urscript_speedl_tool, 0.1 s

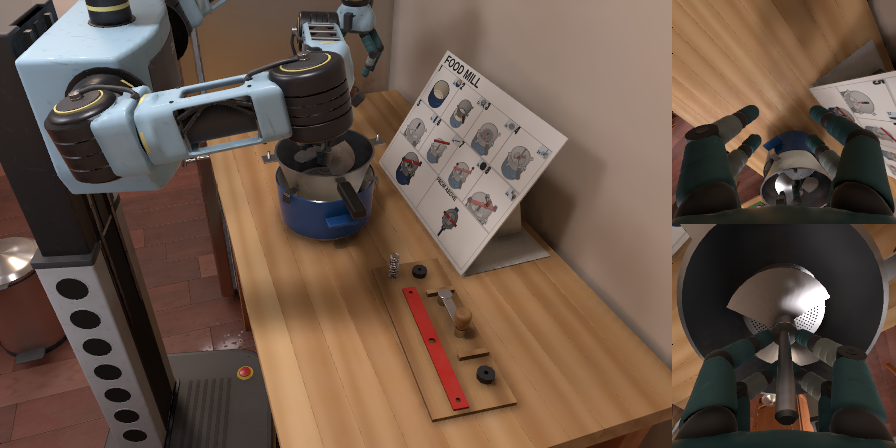R -43 515 909, -6 100 0, -25 -2 -97, 21, tips 18 -18 130, 19 19 131, -19 5 127, -19 -6 127. L 40 445 1145, 0 100 0, 92 0 -40, 52, tips 19 34 131, 19 -34 131, -19 -34 131, -19 34 131. Base. Camera 680, 0 61 79, 100 0 0

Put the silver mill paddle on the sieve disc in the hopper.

speedl(in_tool([0.006, -0.002, 0.075, 0.00, 0.00, 0.00]), a=5) # right
rq_move(241) # right
set_thumb([0.000, 0.000, 0.000]) # right
set_index([0.000, 0.000, 0.000]) # right
set_middle([0.000, 0.000, 0.000]) # right
set_ring([0.000, 0.000, 0.000]) # right
speedl(in_tool([0.000, 0.000, 0.000, 0.00, 0.00, 0.00]), a=5) # left
rq_move(136) # left
set_thumb([0.000, 0.000, 0.000]) # left
set_index([0.000, 0.000, 0.000]) # left
set_middle([0.000, 0.000, 0.000]) # left
set_ring([0.000, 0.000, 0.000]) # left
set_base([0.000, 0.000, 0.00])
